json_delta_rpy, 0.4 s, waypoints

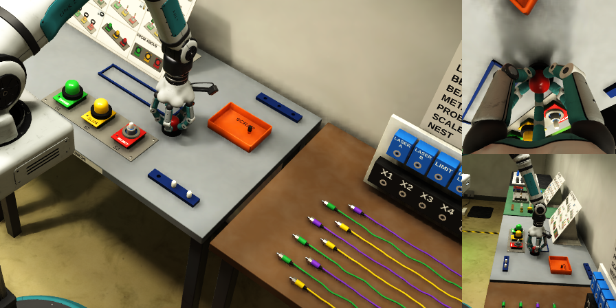R 594 15 35, 0 0 -100, -98 19 0, 35, tips 0 -24 148, 24 -8 146, 16 21 147, -15 21 147, -24 -8 147. Base. Camera -356 -773 1214, 59 36 -72, 63 -77 13

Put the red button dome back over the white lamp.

{"arm": {"position": {"x": -0.4, "y": -0.4, "z": 1.8}, "rotation": {"roll": 0.0, "pitch": 0.0, "yaw": 0.2}, "grip": 0.11, "thumb": {"thumb_x": 0.0, "thumb_y": 11.6, "thumb_z": -5.6}, "index": {"index_x": -12.6, "index_y": 4.2, "index_z": -5.6}, "middle": {"middle_x": -9.9, "middle_y": -12.7, "middle_z": -7.5}, "ring": {"ring_x": 8.7, "ring_y": -12.7, "ring_z": -7.5}, "little": {"little_x": 15.6, "little_y": 4.9, "little_z": -7.5}}}
